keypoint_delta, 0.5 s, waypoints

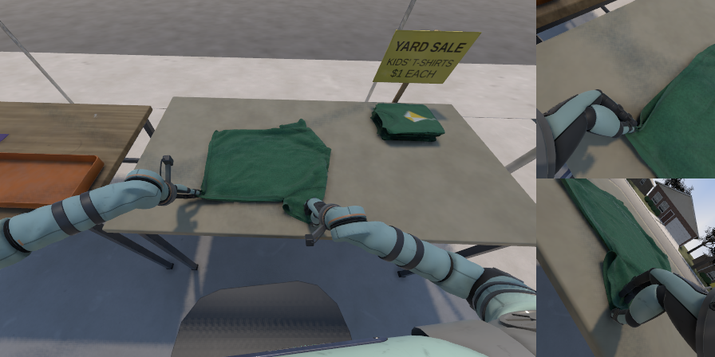R 137 564 250, 0 100 1, -23 -1 97, 21, tips 13 22 104, 18 56 105, 3 55 105. L -223 544 326, 69 64 35, 72 -65 -23, 0, tips 11 -36 104, 18 -39 104, 3 -42 107. Base. Head -6 49. Camera 577, 1 82 58, 100 -1 0

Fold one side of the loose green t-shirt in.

R499502504498499510503499488t499506500i500496500m500493501 L500500501501501498501501498t508464477i496523485m502516490 B500500500 E499500
